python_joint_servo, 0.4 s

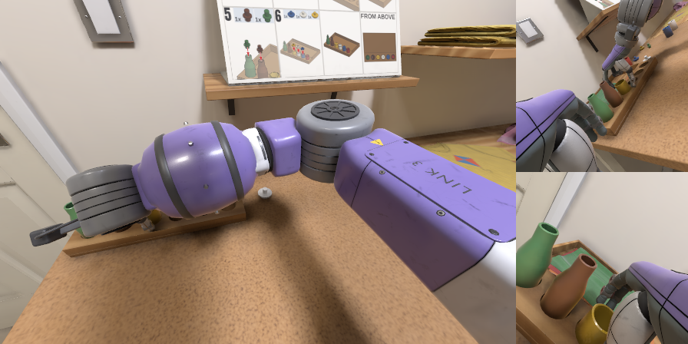R joints 130 5 -98 100 -139 82 -87, 558 132 55, 23 4 -97, 96 15 23, 58, tips 15 10 124, 24 83 125, 7 83 125, -10 40 66. L joints 125 109 -89 111 138 -52 -61, 414 389 98, 24 -24 -94, -66 67 -34, 51, tips 15 -14 124, 21 -80 125, 4 -80 125, -13 -81 122. Torso joints 257. Base. Head -17 36. Camera 213 -26 374, 77 -24 -59, -29 -96 0
right.servo_j([2.266, 0.090, -1.706, 1.745, -2.429, 1.426, -1.512])
right.gripper.move(0.058)
right.move_thumb(0.015, 0.010, 0.124)
right.move_index(0.024, 0.083, 0.125)
right.move_middle(0.007, 0.083, 0.125)
right.move_ring(-0.010, 0.040, 0.066)
left.servo_j([2.176, 1.909, -1.548, 1.940, 2.401, -0.905, -1.064])
left.gripper.move(0.051)
left.move_thumb(0.015, -0.014, 0.124)
left.move_index(0.021, -0.080, 0.125)
left.move_middle(0.004, -0.080, 0.125)
left.move_ring(-0.013, -0.081, 0.122)
torso.move(0.257)
base.move(0.000, 0.000, 0.000)
head.move(-0.298, 0.628)

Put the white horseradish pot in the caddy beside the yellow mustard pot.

right.servo_j([2.296, 0.123, -1.677, 1.767, -2.378, 1.434, -1.545])
right.gripper.move(0.065)
right.move_thumb(0.015, 0.006, 0.124)
right.move_index(0.024, 0.087, 0.125)
right.move_middle(0.007, 0.087, 0.125)
left.move_index(0.021, -0.079, 0.125)
left.move_ring(-0.013, -0.080, 0.122)
